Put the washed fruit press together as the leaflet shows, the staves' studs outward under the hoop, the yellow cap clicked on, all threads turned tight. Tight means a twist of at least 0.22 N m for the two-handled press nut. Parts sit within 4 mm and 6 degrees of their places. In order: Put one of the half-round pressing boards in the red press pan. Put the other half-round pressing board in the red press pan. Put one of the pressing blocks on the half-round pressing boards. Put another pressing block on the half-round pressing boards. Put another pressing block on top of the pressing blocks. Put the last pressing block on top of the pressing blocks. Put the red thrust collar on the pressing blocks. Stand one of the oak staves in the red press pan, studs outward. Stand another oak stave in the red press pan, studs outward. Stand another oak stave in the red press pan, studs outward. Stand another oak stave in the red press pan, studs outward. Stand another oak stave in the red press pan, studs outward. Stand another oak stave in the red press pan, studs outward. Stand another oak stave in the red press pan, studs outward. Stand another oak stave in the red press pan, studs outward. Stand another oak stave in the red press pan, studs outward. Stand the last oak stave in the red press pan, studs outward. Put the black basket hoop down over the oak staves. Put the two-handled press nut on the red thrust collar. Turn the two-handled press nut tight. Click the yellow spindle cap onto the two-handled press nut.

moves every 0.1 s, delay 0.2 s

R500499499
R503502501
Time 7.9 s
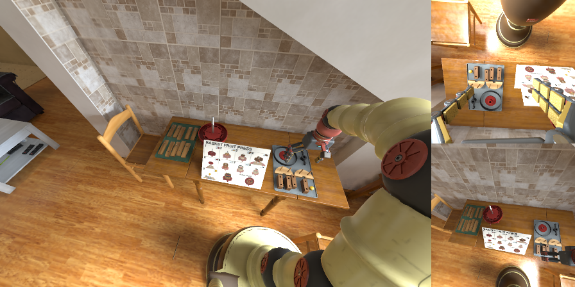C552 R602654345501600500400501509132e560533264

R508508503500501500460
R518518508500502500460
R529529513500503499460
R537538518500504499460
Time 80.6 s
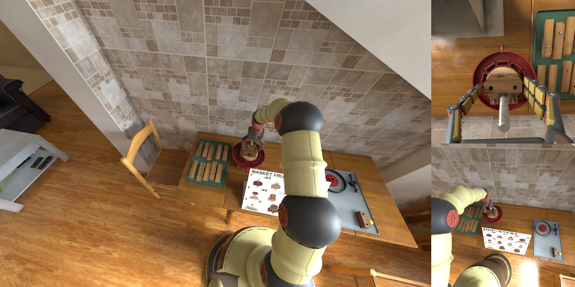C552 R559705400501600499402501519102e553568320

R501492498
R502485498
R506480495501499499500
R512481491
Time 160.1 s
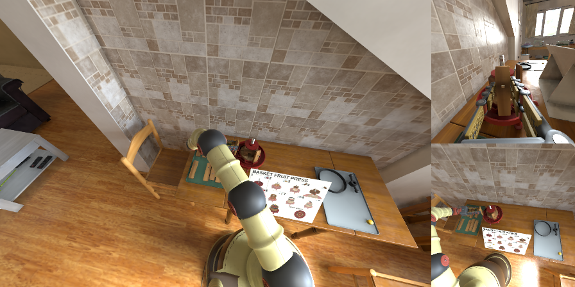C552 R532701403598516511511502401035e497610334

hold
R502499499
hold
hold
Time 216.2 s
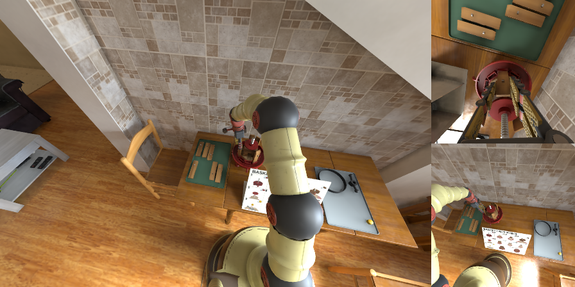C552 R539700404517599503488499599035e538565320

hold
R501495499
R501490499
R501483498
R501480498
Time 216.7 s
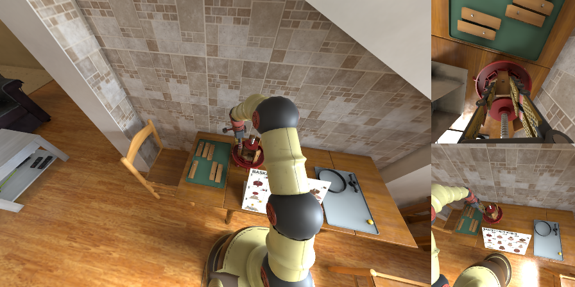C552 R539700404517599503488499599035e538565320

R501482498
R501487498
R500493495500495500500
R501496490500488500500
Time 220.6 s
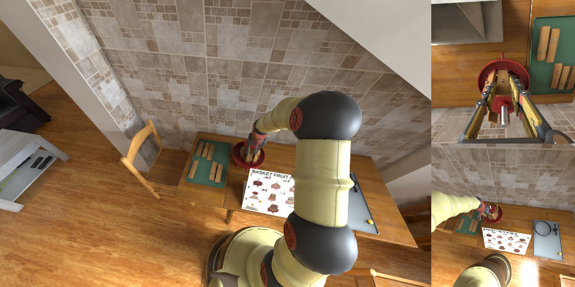C552 R556694386503598518402500520035e551549302

hold
hold
hold
R501502499
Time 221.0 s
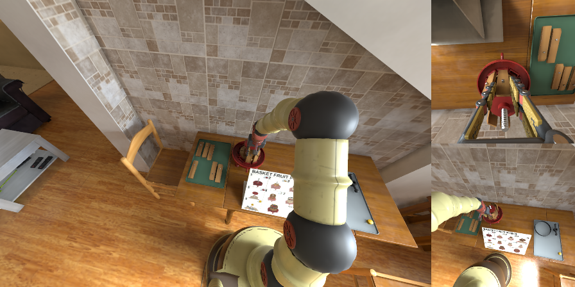C552 R556696386503598518402500520035e551550302

R501507499
R501509499
R501507499500500500510
R501503499500500500507
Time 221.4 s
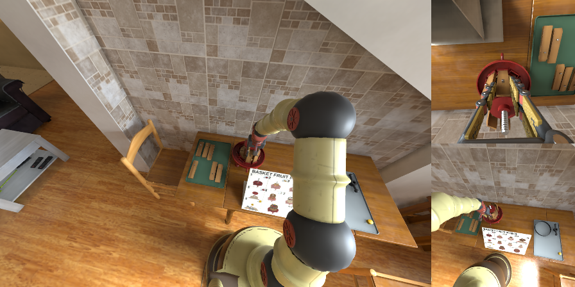C552 R556698386503598518402500520035e551551304

hold
hold
hold
hold
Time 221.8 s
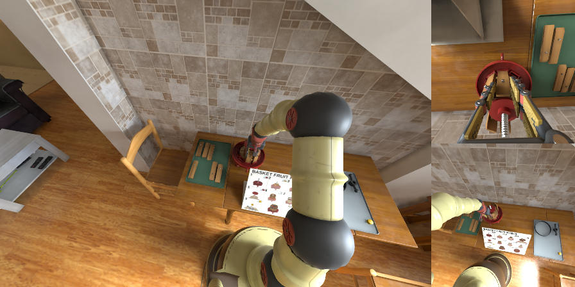C552 R556700386504598517402500520039e551552305

hold
hold
hold
hold
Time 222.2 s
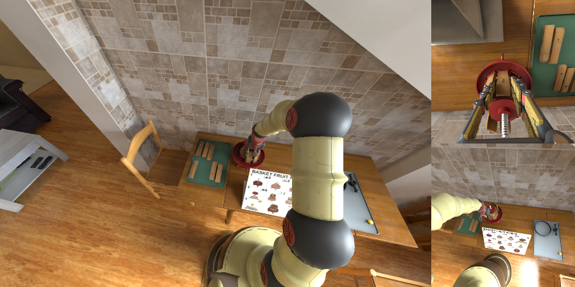C552 R556700386504598517402500520042e551552305

R500494498
R500489497
R499482495500501501500
R497478494499502501500
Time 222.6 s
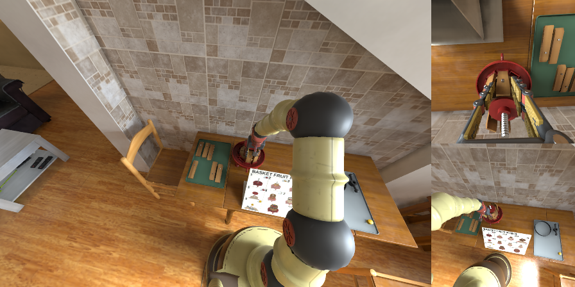C552 R556699385504598517402500520042e551552304

R489481495497505502500
R479489496495508504500
R466500500493510505500
R456508505493511506500
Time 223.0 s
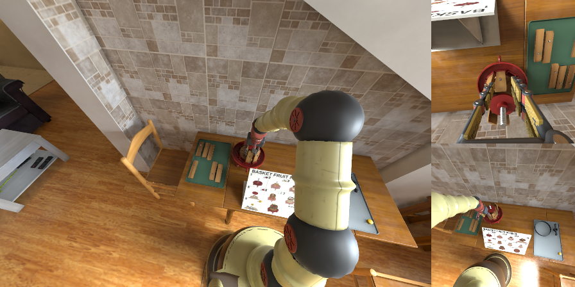C552 R552691384502599515403498525042e549548300

R450516511495509505500
R449521516498505504500
R450527521500502503500
R453530525501500502500
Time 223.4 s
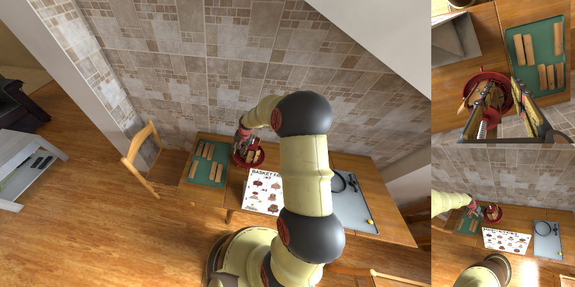C552 R533697387497600506408495539042e543552307

R456534528502497500500
R458536529504495499500
R459538529505493498500
R460538529505491498500
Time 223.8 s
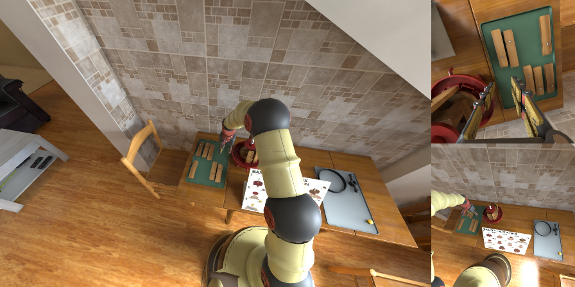C552 R512711399496600506407494537042e532565319

R462538526504490497500
R466536523504490496500
R474526516504492497500
R484515510503495498500
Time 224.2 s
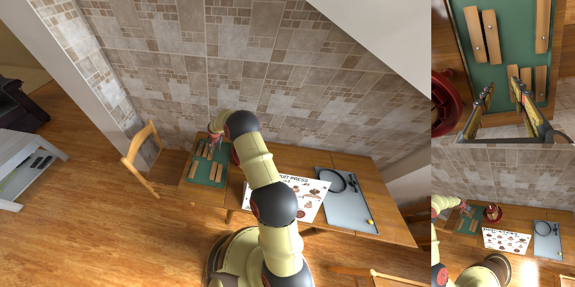C552 R495728410500599510403498525042e520584329

R494505504503497500500
R499500500
hold
R501498499500500500500
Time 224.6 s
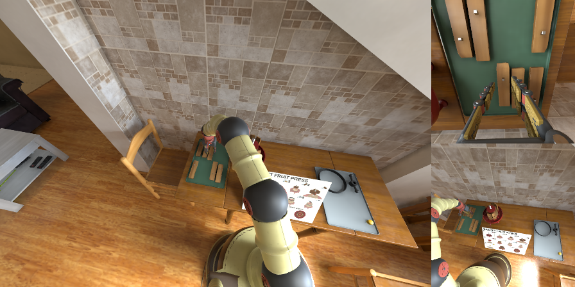C552 R489735414502599514402500519042e514593332

hold
hold
hold
R501498499
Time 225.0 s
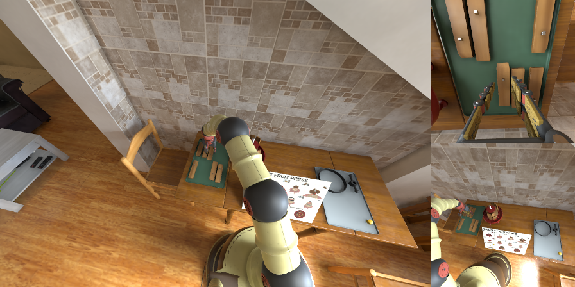C552 R489735414502599514402500519042e514593333

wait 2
R501500501497500501474
R501502503494500501500
R502505505492500501500
R501507506492500502500
R501509504494500502500
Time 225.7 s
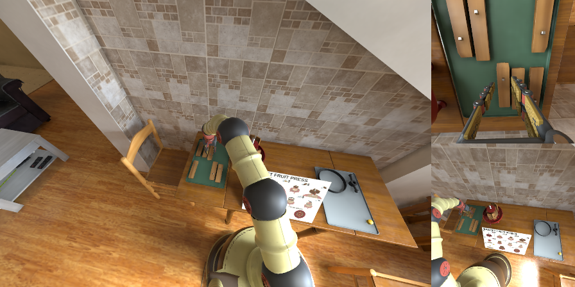C552 R489736415502600509402500519042e515596335

R501508501
R501506498
R501503498
R503502498
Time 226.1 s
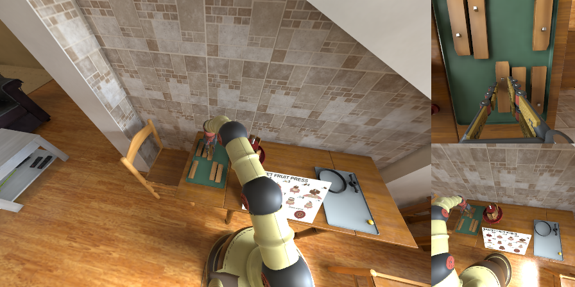C552 R489740417500600500402500518019e516604338

R505500498
R507499498
R508498498
R507497498
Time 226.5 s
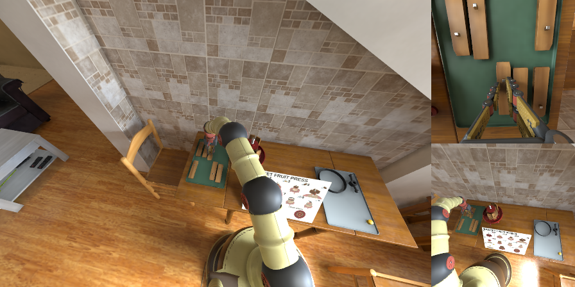C552 R490742417500600500402500518016e516605339

R505497498
R503496498
R502494499
R501491499
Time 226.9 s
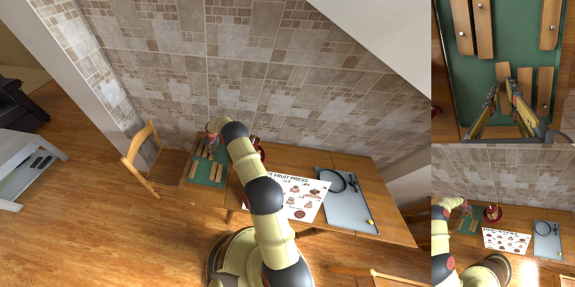C552 R493742416500600501402500519016e517604339

R501491499
R501492499
R501493499
hold
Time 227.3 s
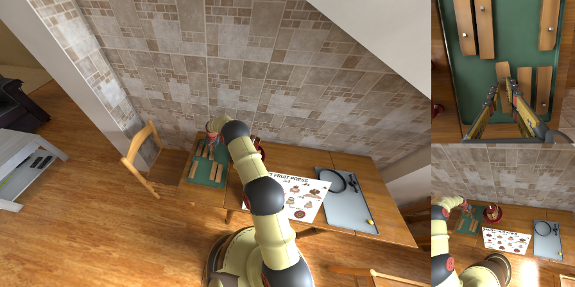C552 R493739416500600501402500518016e518602338

hold
hold
R500494498502499500500
R499490496504498500526
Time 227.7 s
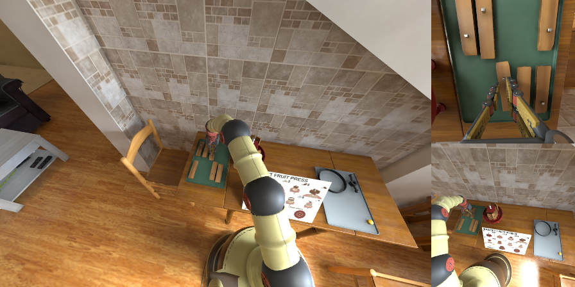C552 R493738416500600500402500519016e518601338

R497488494507496500500
R497491493508494499500
R498495495507494499500
R499498498505494499500
